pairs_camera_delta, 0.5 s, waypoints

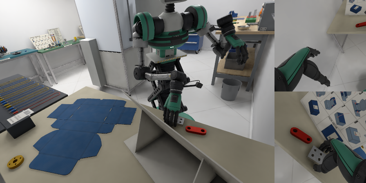R 198 144 730, 10 85 52, -42 51 -75, 59, tips 15 10 124, 21 83 125, 4 84 126, -13 84 121, -28 86 110. L 536 -182 810, 11 85 51, -33 -46 83, 96, tips 15 12 123, 21 -106 124, 4 -106 125, -12 -107 122, -28 -104 102. Base. Camera 1333, -11 -85 -51

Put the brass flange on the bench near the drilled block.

R: position x=-15 y=-42 z=-10 grip=+22 thumb thumb_x=+0 thumb_y=-11 thumb_z=+0 index index_x=+0 index_y=+11 index_z=+0 middle middle_x=+0 middle_y=+11 middle_z=+0 ring ring_x=+0 ring_y=+11 ring_z=+0 little little_x=+0 little_y=+8 little_z=-2 | L: position x=+0 y=+0 z=+0 | base forward=+0 left=+0 turn_left=+0.0
